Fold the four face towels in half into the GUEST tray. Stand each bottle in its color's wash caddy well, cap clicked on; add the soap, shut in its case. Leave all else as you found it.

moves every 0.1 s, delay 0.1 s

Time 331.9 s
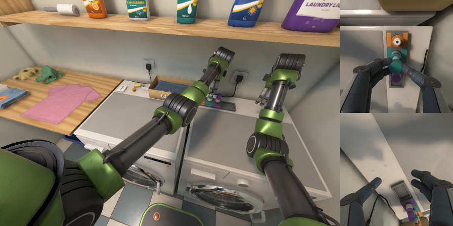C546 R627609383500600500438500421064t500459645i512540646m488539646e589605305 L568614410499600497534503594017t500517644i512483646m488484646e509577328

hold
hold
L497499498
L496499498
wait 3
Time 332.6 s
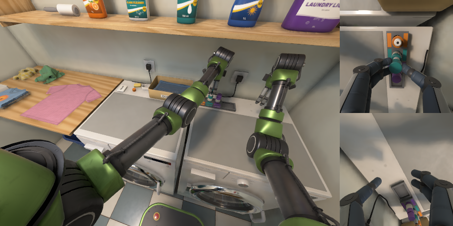C546 R627609383500600500438500421064t500459645i512540646m488539646e589605305 L567614410499600497534503594017t500517644i512483646m488484646e509578328

L498501498
L498502498
L499503498
L499503499499500500500
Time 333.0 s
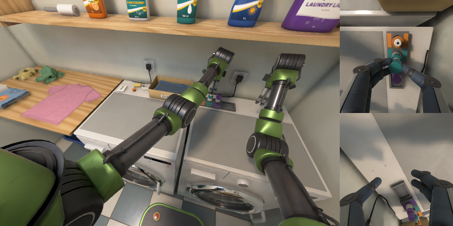C546 R627609383500600500438500421064t500459645i512540646m488539646e589605305 L567615410499600497534503594017t500517644i512483646m488484646e509578328

L499504499499500501500
L499504499
L498504498499500501500
L499503498
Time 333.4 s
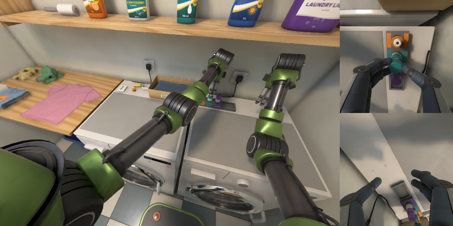C546 R627609383500600500438500421064t500459645i512540646m488539646e589605305 L567617410498600496534505594017t500517644i512483646m488484646e509576329

hold
hold
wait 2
L497500498
L497501498
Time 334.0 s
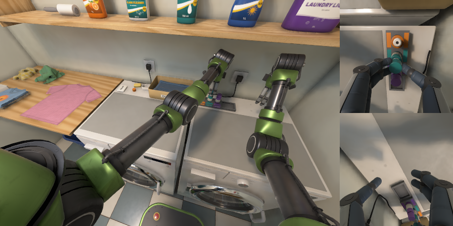C546 R627609383500600500438500421064t500459645i512540646m488539646e589605305 L568617410498600495534505594017t500517644i512483646m488484646e509574329

L497502498
L497503497
L498503497
L498502497
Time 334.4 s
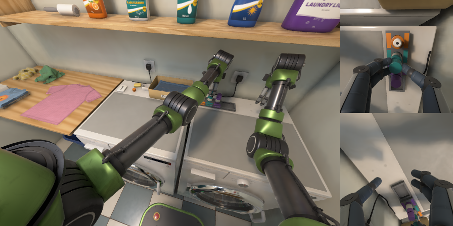C546 R627609383500600500438500421064t500459645i512540646m488539646e589605305 L567618410498600495534505594017t500517644i512483646m488484646e509576329

L498502498
L497502498
L497502498
L497502498
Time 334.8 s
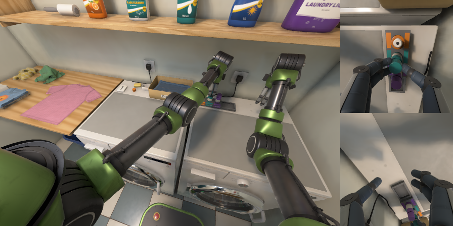C546 R627609383500600500438500421064t500459645i512540646m488539646e589605305 L567619410498600495534505594017t500517644i512483646m488484646e509576329

hold
hold
hold
L498501498
L498502498
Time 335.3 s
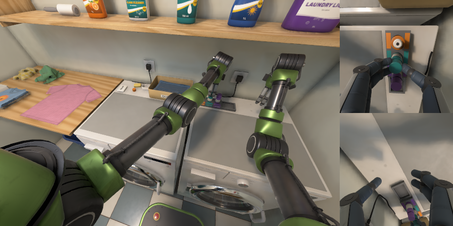C546 R627609383500600500438500421064t500459645i512540646m488539646e589605305 L567620410498600495534505594017t500517644i512483646m488484646e509577328

hold
hold
hold
L498501498
hold
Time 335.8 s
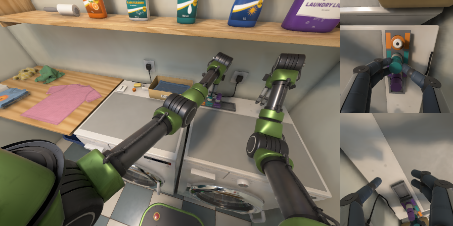C546 R627609383500600500438500421064t500459645i512540646m488539646e589605305 L567621410498600495534505594017t500517644i512483646m488484646e509577328

L498502498
L498503498
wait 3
L497502498
L497501498
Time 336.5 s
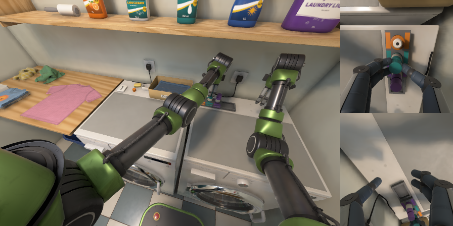C546 R627609383500600500438500421064t500459645i512540646m488539646e590605305 L568621410498600496534505594016t500517644i512483646m488484646e509577329

L497500498
L498499498
L498498498
L498497498
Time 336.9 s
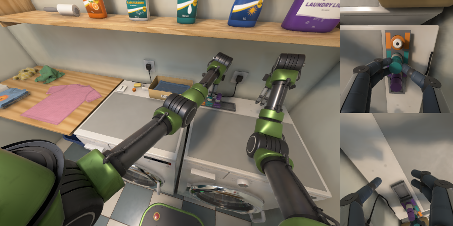C546 R627609383500600500438500421064t500459645i512540646m488539646e589605305 L567621410498600495534505594017t500517644i512483646m488484646e509577329

hold
L498496498
hold
hold
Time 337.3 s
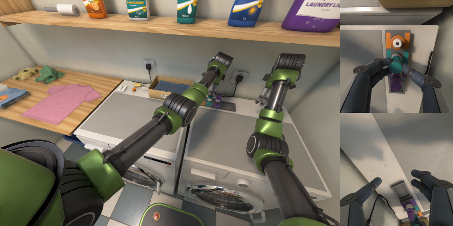C546 R627609383500600500438500421064t500459645i512540646m488539646e589605305 L568620410498600495534505594017t500517644i512483646m488484646e509577328

L497498498
hold
hold
hold
L498500497
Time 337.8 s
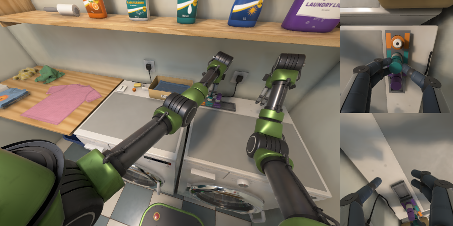C546 R627609383500600500438500421064t500459645i512540646m488539646e589605305 L567620410498600495534505594017t500517644i512483646m488484646e509577329

hold
L498501498
L498502498
L498503498
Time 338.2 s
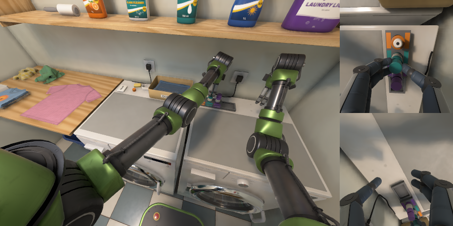C546 R627609383500600500438500421064t500459645i512540646m488539646e589605305 L567620410498600495534505594017t500517644i512483646m488484646e509577328

L498503498
L498503498
L497504498
L497505498
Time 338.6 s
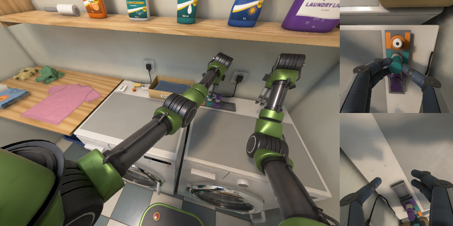C546 R627609383500600500438500421064t500459645i512540646m488539646e589605305 L568621410498600496534505594017t500517644i512483646m488484646e509577328

L497506498
hold
L498506498
hold
hold
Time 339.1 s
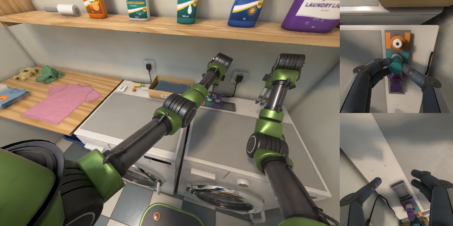C546 R627609383500600500438500421064t500459645i512540646m488539646e590605305 L568621410498600496534505594016t500517644i512483646m488485646e509577329

Lm500514495
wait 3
L497505498
L497504498
L497503498
L498502498
L498500498
L498499498
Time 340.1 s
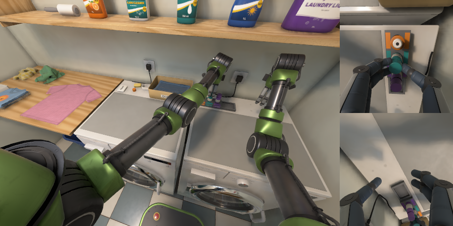C546 R627609383500600500438500421064t500459645i512540646m488539646e590605305 L568621410498600496534505594016t500517644i512483646m488484646e509577329

L497498498
L497497498
L498497498
L498496497
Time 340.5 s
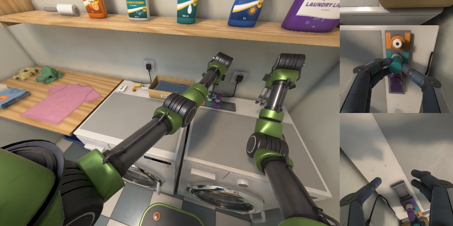C546 R627609383500600500438500421064t500459645i512540646m488539646e589604305 L567620410498600495534505594017t500517644i512483646m488484646e509577328

hold
hold
hold
hold
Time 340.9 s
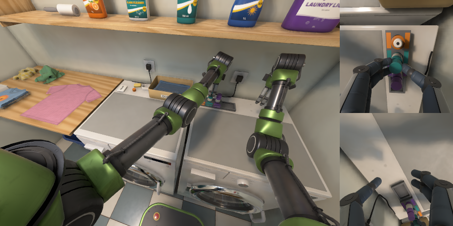C546 R627609383500600500438500421064t500459645i512540646m488539646e589605305 L567620409498600495534505594017t500517644i512483646m488484646e509577328

hold
L498500498
L498501498
L498502498
L497503498
L497503498
L497503499
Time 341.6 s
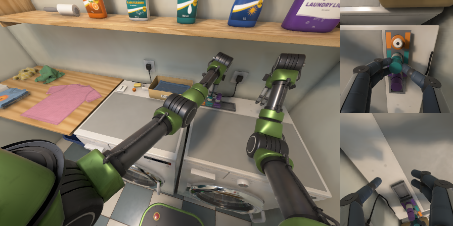C546 R627609383500600500438500421064t500459645i512540646m488539646e589605305 L568621409498600495534505594017t500517644i512483646m488484646e509578328

L498504498
L498506498
L498507498
L498508498
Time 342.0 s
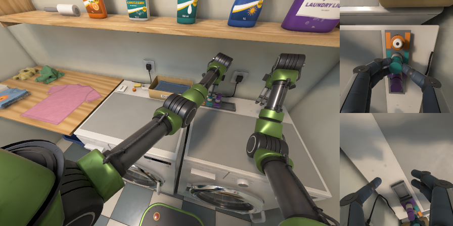C546 R627609383500600500438500421064t500459645i512540646m488539646e589605305 L568621410498600496534505594016t500517644i512483646m488484646e509578329

L497509498
hold
L497510498
hold
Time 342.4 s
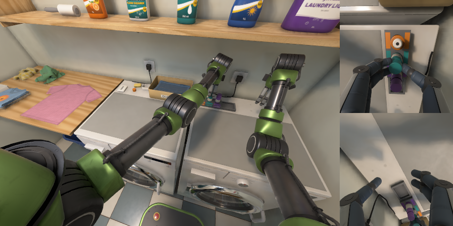C546 R627609383500600500438500421064t500459645i512540646m488539646e590605305 L568621410498600496534504594016t500517644i512483646m488484646e509578329

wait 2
L498509498
L498508498
L498507498
L497506497
